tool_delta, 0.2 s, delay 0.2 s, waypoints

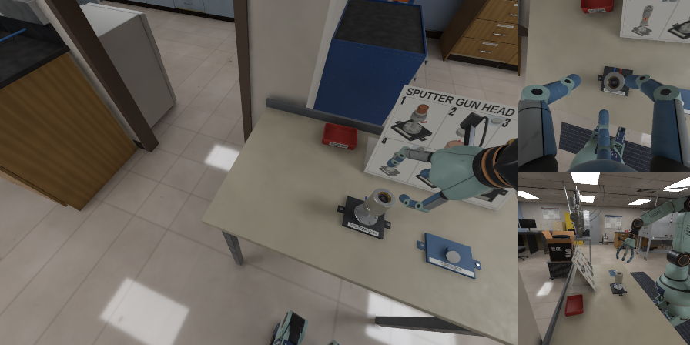R 327 385 245, -9 89 45, 70 37 -60, 72, tips 0 -46 147, 37 22 147, -37 22 147. Base. Camera 638, 0 83 56, 100 0 0

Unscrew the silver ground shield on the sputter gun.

R500515541465483533499t500502499i501500500m499500500 B500500500
